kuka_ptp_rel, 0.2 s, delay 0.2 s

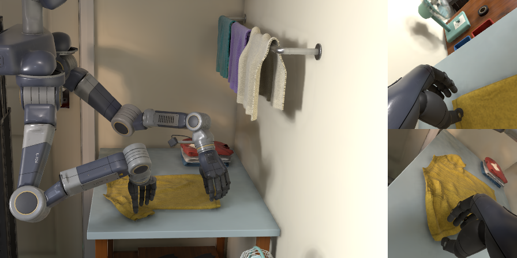R joints -92 -30 97 108 72 -95 -67, 349 -191 48, 1 8 -100, 15 99 8, 30, tips 15 25 124, 21 69 126, 4 69 126, -13 69 122, -27 72 109. L joints -13 56 -35 46 45 -66 -45, 588 -113 49, 12 10 -99, -23 97 7, 29, tips 15 -25 124, 21 -69 125, 4 -69 125, -13 -70 121, -28 -72 109. Torso joints 534. Base. Camera 312 -1672 740, 13 95 -29, 99 -12 5

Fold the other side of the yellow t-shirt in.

R: PTP_REL {A1 0.20, A2 0.19, A3 -0.21, A4 -0.24, A5 -0.07, A6 0.05, A7 -0.24}
R: GRIP(29.8)
L: PTP_REL {A1 -0.06, A2 -0.21, A3 0.03, A4 -0.25, A5 -0.03, A6 0.36, A7 -0.21}
SET_torso({t1 1.8})
